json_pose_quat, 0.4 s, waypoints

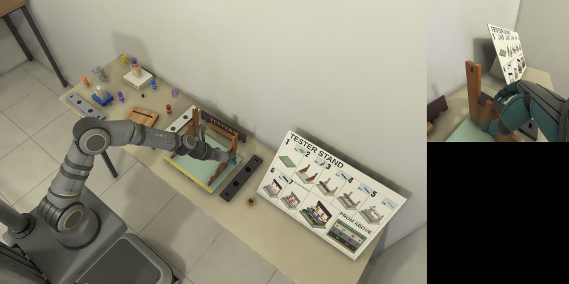R 605 -214 115, 58 10 -81, 15 -99 -2, 48, tips 13 10 105, 18 70 106, 3 70 106. Base. Camera 63 -589 1171, 44 36 -83, 64 -77 0
{"arm": {"position": [0.605, -0.214, 0.115], "rotation": [0.030, -0.949, -0.067, -0.305], "gripper": 0.048, "thumb": [0.013, 0.010, 0.105], "index": [0.018, 0.070, 0.106], "middle": [0.003, 0.070, 0.106]}, "base": [0.000, 0.000, 0.000]}

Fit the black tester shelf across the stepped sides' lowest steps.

{"arm": {"position": [0.579, -0.235, 0.145], "rotation": [0.023, -0.955, -0.051, -0.290], "gripper": 0.062, "thumb": [0.013, 0.002, 0.105], "index": [0.018, 0.077, 0.105], "middle": [0.004, 0.077, 0.105]}, "base": [0.000, 0.000, 0.001]}
